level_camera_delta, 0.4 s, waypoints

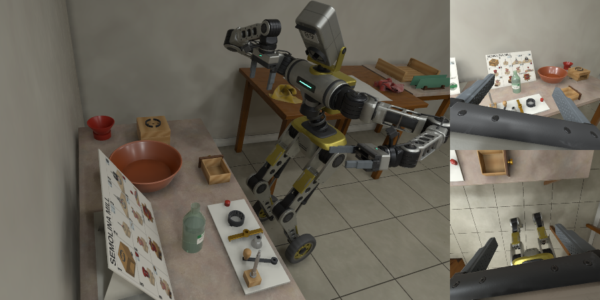R 206 501 1233, 0 100 0, -50 0 86, 110. L 413 525 778, -99 8 -6, -4 27 96, 110. Base. Camera 856, 7 57 82, 99 -12 0

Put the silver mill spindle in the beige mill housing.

R500499500 L500505503498502499500
